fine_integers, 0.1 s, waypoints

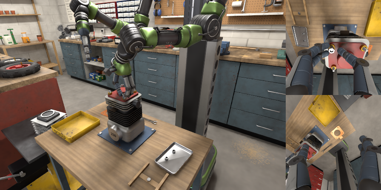R 536 -335 385, 0 0 -100, -59 -81 0, 126, tips 0 -75 146, 12 74 147, -12 74 147. L 585 -59 252, 3 1 -100, -8 -100 -1, 20, tips 0 19 145, 12 -18 147, -12 -18 146. Base. Camera 1027 395 549, -70 -56 -44, -61 79 -4
53551,-33486,38465,29860,-9735,17,12610,0,-7487,14558,1151,7367,14672,-1151,7366,14673,58460,-5908,25210,-31273,1263,-435,1966,0,1891,14535,1152,-1791,14662,-1151,-1779,14635,0,0,0

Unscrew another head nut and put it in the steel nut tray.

53512,-33520,38477,29865,-9737,40,12610,0,-7483,14560,1151,7361,14675,-1151,7361,14675,58230,-5902,25294,-30503,7689,-572,2000,0,1954,14529,1151,-1860,14659,-1151,-1756,14649,58,48,8
